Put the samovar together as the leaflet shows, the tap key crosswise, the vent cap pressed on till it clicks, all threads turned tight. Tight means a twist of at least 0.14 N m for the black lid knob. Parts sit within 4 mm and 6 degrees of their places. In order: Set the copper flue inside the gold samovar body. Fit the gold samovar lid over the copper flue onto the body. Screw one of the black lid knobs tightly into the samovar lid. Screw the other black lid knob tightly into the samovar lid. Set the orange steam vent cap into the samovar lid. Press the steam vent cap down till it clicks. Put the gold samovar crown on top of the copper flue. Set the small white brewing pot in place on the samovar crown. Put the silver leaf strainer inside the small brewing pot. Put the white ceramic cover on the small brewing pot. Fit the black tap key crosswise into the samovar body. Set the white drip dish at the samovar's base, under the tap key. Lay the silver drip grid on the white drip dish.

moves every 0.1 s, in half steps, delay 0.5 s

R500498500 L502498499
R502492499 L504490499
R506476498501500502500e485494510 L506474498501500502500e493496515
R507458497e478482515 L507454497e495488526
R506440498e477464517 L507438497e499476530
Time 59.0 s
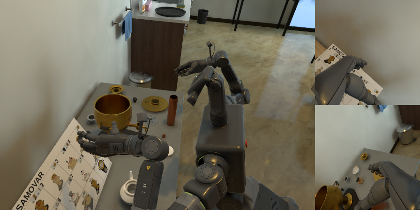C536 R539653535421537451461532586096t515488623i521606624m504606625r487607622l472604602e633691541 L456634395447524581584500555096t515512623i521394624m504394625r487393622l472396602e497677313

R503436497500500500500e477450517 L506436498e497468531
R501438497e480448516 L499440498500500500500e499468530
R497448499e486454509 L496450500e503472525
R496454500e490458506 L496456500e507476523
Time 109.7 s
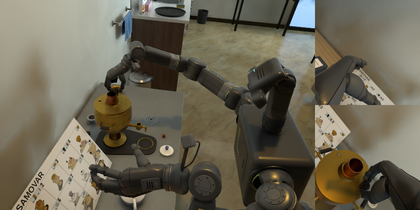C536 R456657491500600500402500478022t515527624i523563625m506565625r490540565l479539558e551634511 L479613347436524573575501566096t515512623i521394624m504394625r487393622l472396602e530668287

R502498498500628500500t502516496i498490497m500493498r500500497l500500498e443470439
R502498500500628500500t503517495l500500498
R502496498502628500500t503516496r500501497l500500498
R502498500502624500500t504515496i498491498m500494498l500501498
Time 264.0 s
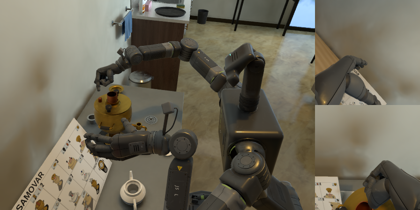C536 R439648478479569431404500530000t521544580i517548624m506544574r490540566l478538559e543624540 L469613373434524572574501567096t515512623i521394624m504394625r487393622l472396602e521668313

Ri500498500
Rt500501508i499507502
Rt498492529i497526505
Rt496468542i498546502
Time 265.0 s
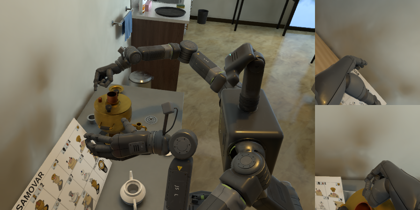C536 R439648478479567429404500528019t518528616i515580629m506544574r490540566l478538559e543624540 L469613373434524572574501567096t515512623i521394624m504394625r487393622l472396602e521668313

hold
hold
hold
Rt500503501i500491502
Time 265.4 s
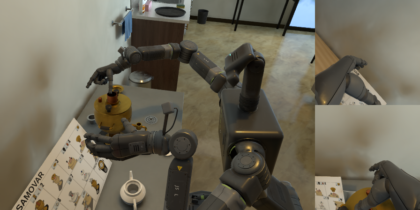C536 R439648478479567429404500528072t515488623i515605624m506544574r490540566l479539559e543624540 L469613373434524572574501567096t515512623i521394624m504394625r487393622l472396602e521668313

Rt500509502i500486502
Rt500511501i500484501
Rt500512500i500488500
Rt500510500i500490500
Rt500510500i500488500
Rt500512500i500489500
Rt500511500i500496500
Rt500510500i500496500
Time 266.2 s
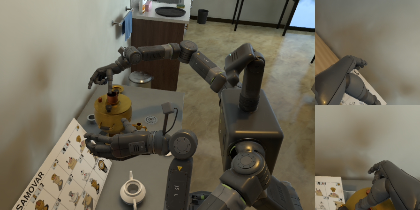C536 R439648478479567429404500528054t515498625i515590626m506544574r490540566l479539559e543624540 L469613373434524572574501567096t515512623i521394624m504394625r487393622l472396602e521668313

Rt500500499i500496500
Rt500498500i500499500
Rt500502500i500499500
R502506500i500496499
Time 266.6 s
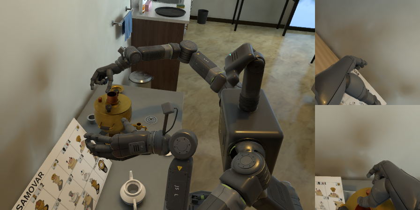C536 R439648478479567429404500528035t515511625i515577626m506544574r490540566l479539559e543624540 L469613373434524572574501567096t515512623i521394624m504394625r487393622l472396602e521668313

R504534501t500501500i500499500
R504558501t500504500i500495500
R504562501t500505500
R502546500t499505500i500495500e498510500
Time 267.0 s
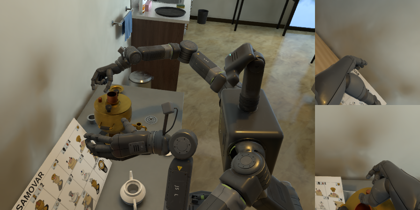C536 R439648478479567429404500528030t515514624i515575626m506544574r490540566l479539559e543624540 L469613373434524572574501567096t515512623i521394624m504394625r487393622l472396602e521668313

R504538497t497503500i500496500e496508499
R504516497i500496499
R504508499500500500500t500507498i501492498m500500498r500501498l500500498
Rt501511497i502488497m500500497r500500497l500500497
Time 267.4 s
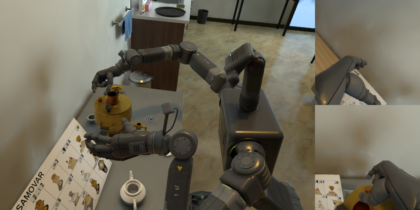C536 R439654478479567429404499528022t518521624i515572626m506544574r490540566l479539559e544627541 L469613373434524572574501567096t515512623i521394624m504394625r487393622l472396602e521668313

Rt500511497i501489497m500500497r500500497l501500497
R502496500m500500497r500500497l501500497
Rm500500497r500500497
Rt501505499i501494499m500500497r500500497l500500498
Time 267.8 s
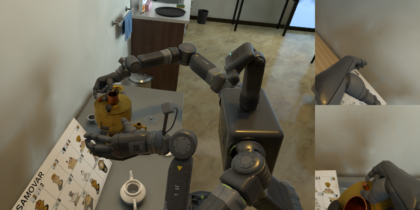C536 R439661478479567429404500528013t515527624i515566625m506544574r490540566l479539559e543629541 L469613373434524572574501567096t515512623i521394624m504394625r487393622l472396602e521668313

Rt501501500i501498500m500500497r500500497l500500498
Rt501500500i500499500m500500497
Rt500499501i499500500r499501499l500501499
R502492500i499500500r499502500l500501500
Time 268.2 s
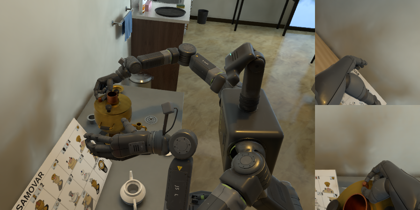C536 R439661478479567429404500528005t515532623i516561624m506544570r490540562l479539556e543629541 L469613373434524572574501567096t515512623i521394624m504394625r487393622l472396602e521668313

R502488500m500500501l500501501
R502482500m500500502r500501502l500500502
R504476499m500500503r500500502
R502464500m500500503l501499502
R502452500r500500502
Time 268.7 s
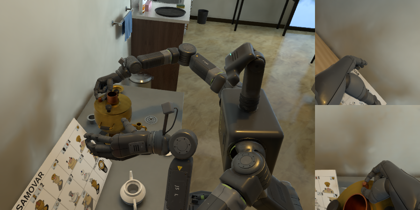C536 R439661478479567429404500528007t515531624i515562625m506544566r490540559l479540553e543628541 L469613373434524572574501567096t515512623i521394624m504394625r487393622l472396602e521668313

R502436500t500502501i500500501m500500506r500499505l500499504
R502434500t500504501i500498501
R502454500t500504500
Ri500497499m500500501
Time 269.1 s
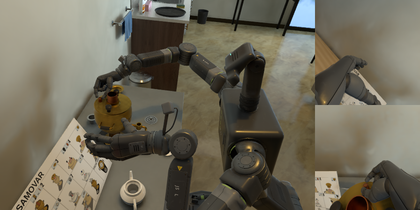C536 R439657478479567429404500528007t515531624i515562625m506543569r490541561l478540555e544627541 L469613373434524572574501567096t515512623i521394624m504394625r487393622l472396602e521668313

R502496500i500499500
Rt500502499i501498499m500500499r500500499l501500500e502494500
Ri500498500m500500498l501500499
Rt500501500r500500498
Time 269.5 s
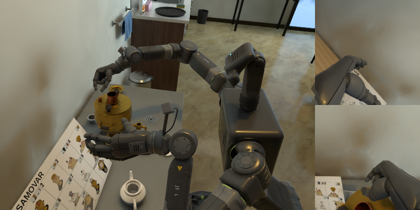C536 R439646478479567429404500528004t515534625i515561626m507543574r490540566l478539559e543624540 L469613373434524572574501567096t515512623i521394624m504394625r487393622l472396602e521668313

Rm500500498l500500499
Ri500501500
Rt499492502i499511501m499500503r500500501
Rt499472503i499536500m498511525r499501515l501499504
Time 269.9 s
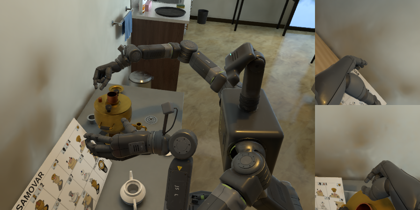C536 R439646478479567429404500528000t516536624i516558625m507543574r490540566l479539559e544623540 L469613373434524572574501567096t515512623i521394624m504394625r487393622l472396602e521668313

Rt498451497i499557490m497545542r497523542l500505529
Rt500440484i504557483m497578533r496564547l495538546
Rt500453481i505538483m497576511r497582526l489578527
Rt498474485i506517490m501548494r500564503l491581497
Rt501490492i503507495l497552479
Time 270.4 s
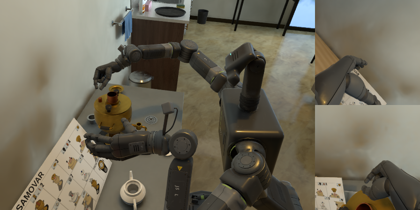C536 R439646478479567429404500528006t515533625i515563626m506543574r490540565l479539558e544623540 L469613373434524572574501567096t515512623i521394624m504394625r487393622l472396602e521668313

Rt501497496r501514493l500517485
R503496505t502502502i500496503m500497503r500502501l503497503
R506494531500506500500t500511508i500490508m500491507r500498503l503495505
R509494565500512500500t500511509i500488510m500488510r500491508l502495505
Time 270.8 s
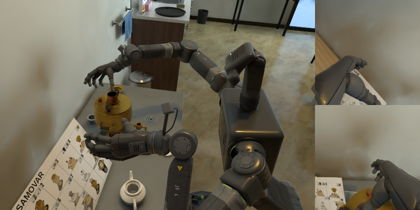C536 R439646478479567429404500528096t514470612i519626610m502621613r486607614l470592605e544623540 L469613373434524572574501567096t515512623i521394624m504394625r487393622l472396602e521668313

R513500595502518500500t500505504i500499500m500499500r500495504
R516508609502522500500t500498499i500501499m500501499r500496503l500498502e548510533
R517520613502524500500t500498498i500497502m500497502r500498501e548512533
R515530613502524500500t500501500i500496503m500496504e547514529
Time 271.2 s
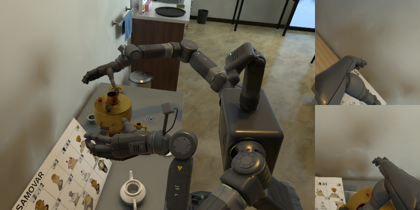C536 R439646479479567429404500528096t515466609i521627609m504628610r487627608l471620589e544623540 L469613373434524572574501567096t515512623i521394624m504394625r487393622l472396602e521668313

R514542609502522500500t500504502i500495503m500495503e542518526
R514546607502522500500t500502501i500499501m500499500
R515554603504522497500
R515556601504524497500t500501502i500501500
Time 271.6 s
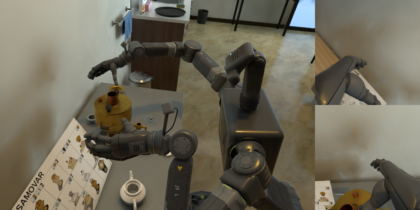C536 R441647497471568432408500539096t515472614i521622613m504623614r487620614l472614595e553625546 L469613373434524572574501567096t515512623i521394624m504394625r487393622l472396602e521668313

R514560599502524498500t500501501i500499500m500500501
R514564597502524500500m500499501
R513566595502522500500t500501500i500498501m500500501
R515568593502522500500i501500500m500499500e514514507
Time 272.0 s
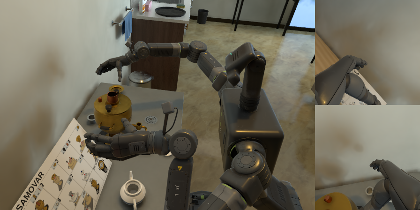C536 R443655518462569438415500553096t515475615i521617617m504618618r487618615l472614595e561629551 L469613373434524572574501567096t515512623i521394624m504394625r487393622l472396602e521668313

R513566593502524498500m500499500
R513566593502524498500i500501500
R513570591502524498500
R513572591502524500500
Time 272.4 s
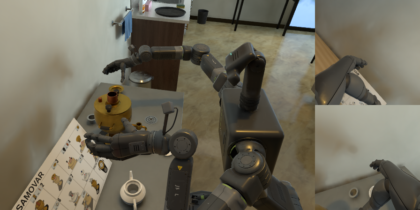C536 R445667537454570446424500565096t515476616i521617617m504618618r487618615l472614595e566634554 L469613373434524572574501567096t515512623i521394624m504394625r487393622l472396602e521668313

R510572590502524500500
R508570590502524498500
R506572591502522498500
R506570591502522498500e460524486
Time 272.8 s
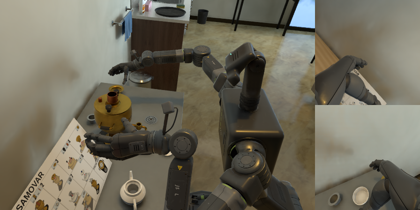C536 R447680555447571454434500576096t515477617i521617617m504617618r487618615l472614595e567637554 L469613373434524572574501567096t515512623i521394624m504394625r487393622l472396602e521668313

R505566585502522498500e460526482
R503556573504520499500e460532482
R501536547502514500500
hold
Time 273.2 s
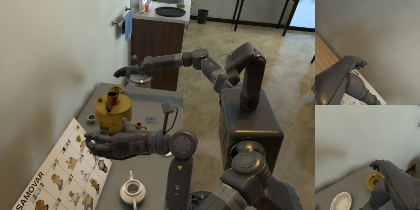C536 R449695573442572463447501585096t515477617i521617618m504617618r487618615l472614595e564642553 L469613373434524572574501567096t515512623i521394624m504394625r487393622l472396602e521668313

R500498502
hold
hold
R502496498
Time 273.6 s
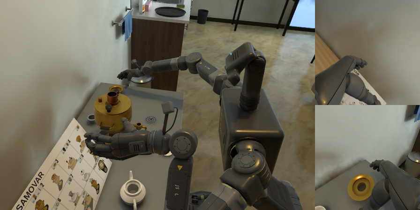C536 R449707589438573471458500591096t515477617i521617618m504617618r487618615l472614595e557648550 L469613373434524572574501567096t515512623i521394624m504394625r487393622l472396602e521668313

R499500496
R485514489
R470534482
R459544478
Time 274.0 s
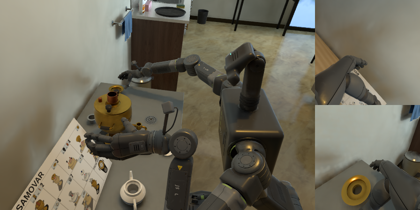C536 R449708590437573472460500592096t515477617i521617618m504617618r487618615l472614595e557648550 L469613373434524572574501567096t515512623i521394624m504394625r487393622l472396602e521668313

R459544480
R466536483
R475530487t500501501i500498501m500501500r500498501l500499501
R482520489t501501501m500499501
R488514492t500501500i500499500r500499501
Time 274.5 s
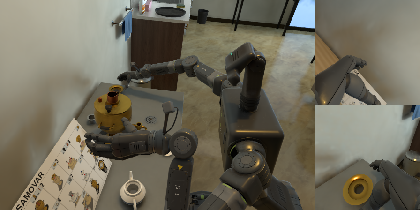C536 R445713588438573472459500591096t515477617i521617618m504617618r487618615l472614595e551653547 L469613373434524572574501567096t515512623i521394624m504394625r487393622l472396602e521668313

R495506495
hold
hold
Rt500501501i500498502m500498502r500497502l500497502
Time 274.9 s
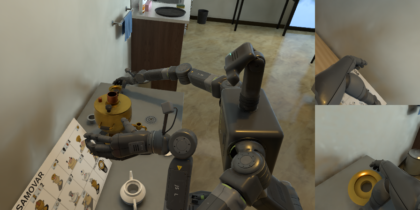C536 R439720585438573472459500591096t515477617i521616618m504618618r487618615l472614595e544661540 L469613373434524572574501567096t515512623i521394624m504394625r487393622l472396602e521668313

Rt500503503i500496503m500496503r500495503l500495504
Rt500504503i500495503m500495503r500495503
Ri500493504m500494503r500495503l500495503
Rt500503502i500494504m500495503r500495503l500494504
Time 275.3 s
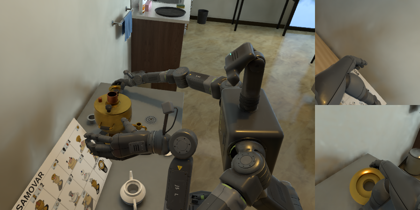C536 R438722585438573472460500591096t515478617i521616618m504616619r487617616l472613596e543662539 L469613373434524572574501567096t515512623i521394624m504394625r487393622l472396602e521668313

Rt500506503i500494503m500495503r500495503l500494504
Rt500501500i500499500m500495502r500495502l500497502
R502498498m500494501r500494501l500497502
Rm500495500r500495500l500496502
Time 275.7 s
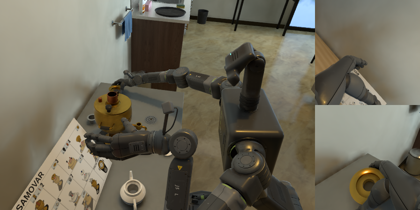C536 R438722585438573472460500591096t515481620i521611621m504611623r488612619l472608600e543662539 L469613373434524572574501567096t515512623i521394624m504394625r487393622l472396602e521668313

Rm500496500r500496500l500496502
Rm500496499r500496500
Rm500495500r500496500l500502499
Rm500495500r500496500l500501500
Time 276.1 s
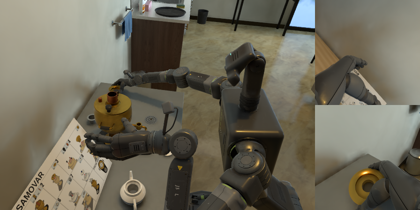C536 R438721585437573472460500592096t515480619i521609623m504605626r488605622l472602604e542662539 L469613373434524572574501567096t515512623i521394624m504394625r487393622l472396602e521668313

Rm500494500r500496500l500499501
Rm500495500r500496500
Rm500495500r500496500l500496502
Rm500495500r500496500
Rm500495500r500496500
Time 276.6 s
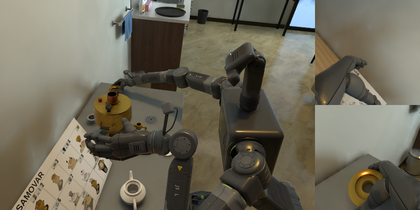C536 R438722585437573472460500591096t515481619i521608623m504598625r488599622l472599605e542662539 L469613373434524572574501567096t515512623i521394624m504394625r487393622l472396602e521668313

Rm500495500r500496500l500496502
Rm500495500r500495500
Rm500495500r500495500l501496502
Rm500495500r500495500l501496501
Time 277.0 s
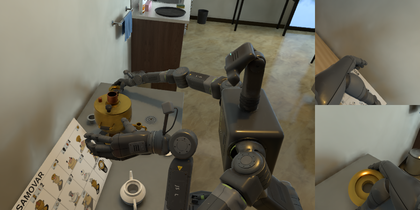C536 R438722585437573472460500591096t516481619i521608623m504592625r488594622l472596606e542662539 L469613373434524572574501567096t515512623i521394624m504394625r487393622l472396602e521668313

Rm500495500r500495500l501495501
Rm500495500r500495500l500496500
Rm500495500r500495500l499500499
Rm500495500r500495500l499502499
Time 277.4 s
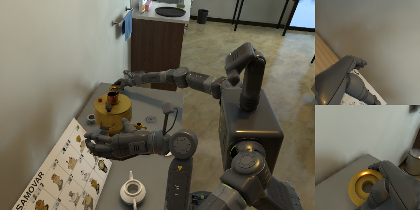C536 R438722585437573472460500591096t516481619i521608623m504586625r488589622l472592608e542662539 L469613373434524572574501567096t515512623i521394624m504394625r487393622l472396602e521668313

Ri500499500m499500500r500499500l499504498
Rt499507502i500494502m500500499r500507500l499507498
Rt499513504i499491503m500498499
Rt499517504i499490503m500496499
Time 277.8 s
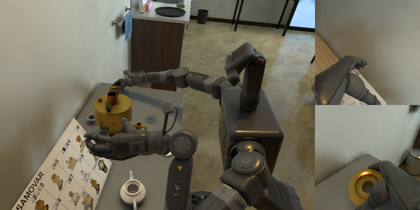C536 R438722585438573472460500591096t516481619i521608623m504580625r488583622l474583611e542662539 L469613373434524572574501567096t515512623i521394624m504394625r487393622l472396602e521668313

Rm500495499
Rt498511502
R502498498t497508502m501493499
R502490498
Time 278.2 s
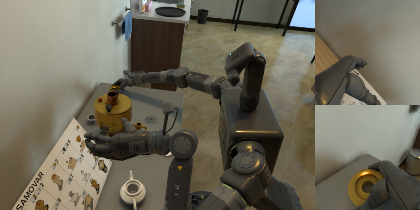C536 R438721585437573472460500592096t516482620i522607624m504579625r488584622l473585610e542662539 L469613373434524572574501567096t515512623i521394624m504394625r487393622l472396602e521668313

R502478498
R500460498
R502442500
R502430500
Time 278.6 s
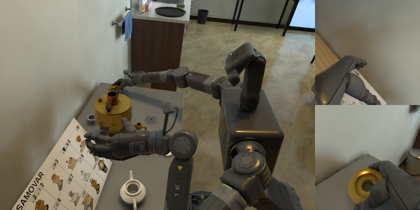C536 R438721585437573472460500592091t517489622i522609623m503580625r488587622l473587610e542662539 L469613373434524572574501567096t515512623i521394624m504394625r487393622l472396602e521668313

R504428499t500509502i498488504
R504448497
hold
hold
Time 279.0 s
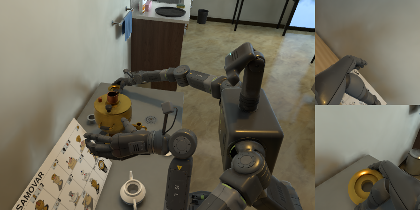C536 R437718585438573472460500592093t515487622i522608623m504580626r488587622l473587610e544657541 L469613374434524572574501567096t515512623i521394624m504394625r487393622l472396602e521668313

hold
hold
hold
Re495494497
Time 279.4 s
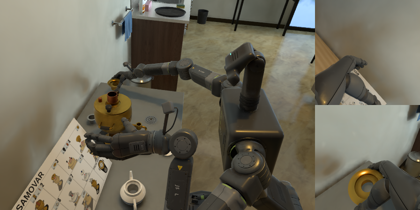C536 R438707585437573472460500592092t515487622i522607624m504580626r488587622l473587610e547651544 L469613373434524572574501567096t515512623i521394624m504394625r487393622l472396602e521668313

R501494496
R501492494
hold
Rt500508501i498488503m501492498
hold
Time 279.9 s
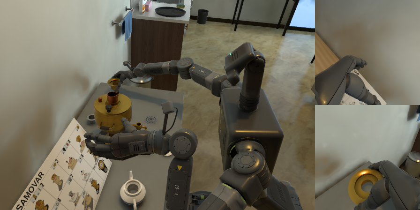C536 R438707585437573472460500592092t515487622i522607624m504580626r488587622l473587610e547650544 L469613373434524572574501567096t515512623i521394624m504394625r487393622l472396602e521668313

hold
R505474476500494500500
R508452451500490500500
R512430428500486500500t498505501i499489503m501491498
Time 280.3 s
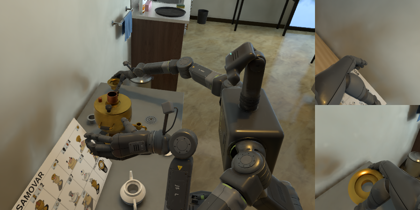C536 R438707584437573472460500592092t515487622i522607624m504580626r488587622l473587610e547649544 L469613373434524572574501567096t515512623i521394624m504394625r487393622l472396602e521668313

R513426416500484500500
R514422411500482500500
R514420409500482500500e538458517
R514420411500482500500
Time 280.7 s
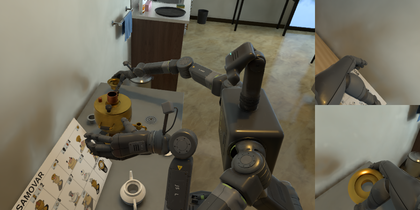C536 R438705582438573471458500591088t517489622i521605624m504580626r488587622l473587610e549646546 L469613374434524572574501567096t515512623i521394624m504394625r487393622l472396602e521668313

R514420409500482500500t497505501m501492498
R514422411500482500500
R512422410500480500500
R514422409500480500500e513476503
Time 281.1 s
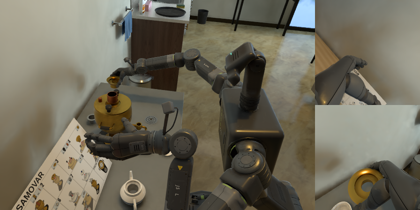C536 R440691567441573465449500586089t516488622i521605624m504580626r488587622l473588610e557636550 L469613373434524572574501567096t515512623i521394624m504394625r487393622l472396602e521668313

R514424409500482500500e510474498
R514426409500482500500e503470495
R514426409500482500500
R514428407500482500500
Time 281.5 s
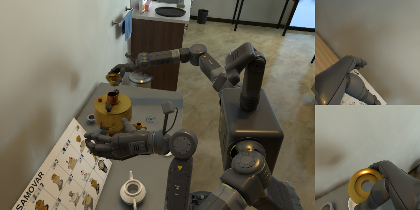C536 R443677550446573459440500580090t515487622i521605624m504580626r488587622l473588610e562631552 L469613373434524572574501567096t515512623i521394624m504394625r487393622l472396602e521668313

R514428407500482500500
R513432405500482500500t500507501
R515434403500482500500e485466485
R516438397500482500500
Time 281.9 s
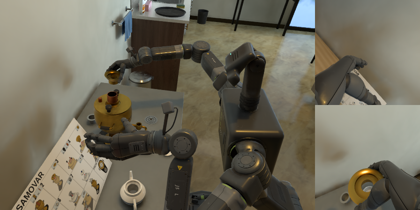C536 R445663533451573453431500572090t515487622i521605624m504580626r488587622l473588610e564626552 L469613373434524572574501567096t515512623i521394624m504394625r487393622l472396602e521668313

R516444397500482500500
R515454395500482500500
R515464393498482500500
R516476397498482500500e475472477
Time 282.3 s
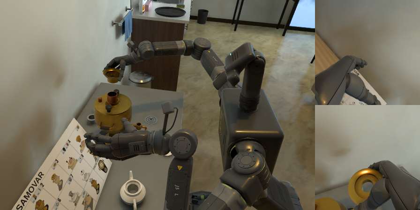C536 R447650515456573448423500564090t515488622i521605624m504580626r488587622l473588610e562621550 L469613373434524572574501567096t515512623i521394624m504394625r487393622l472396602e521668313

R515488405500484500500
R514498420500486500500
R511504434500490500500
R508504462
